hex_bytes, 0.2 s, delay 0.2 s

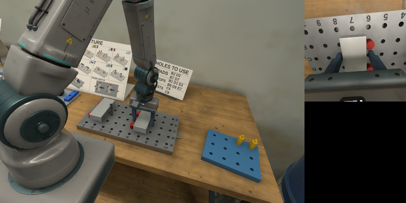R 4 491 542, 0 100 1, -97 0 26, 66. Base. Camera 552, 5 58 81, 100 -9 0

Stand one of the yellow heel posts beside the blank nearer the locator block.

8596AE6FC8017FE7F1672800800800
